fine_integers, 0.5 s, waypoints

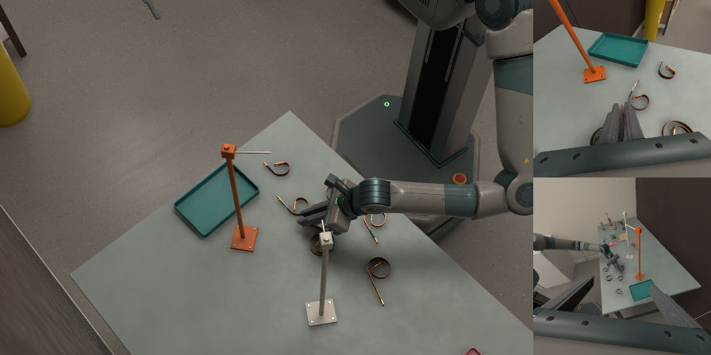R 651 -190 1304, -1 79 -61, 94 -20 -27, 128. L 619 229 838, 40 -49 -77, -77 -64 0, 14. Camera 1094 870 2474, -25 -43 -87, -82 57 -5
65144,-18969,130377,-18852,-13420,-6474,12800,61936,22897,83828,24549,-11610,8806,1390

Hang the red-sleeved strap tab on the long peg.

65151,-18964,130378,-18852,-13423,-6479,12800,61982,22873,81934,24558,-11588,8829,1390
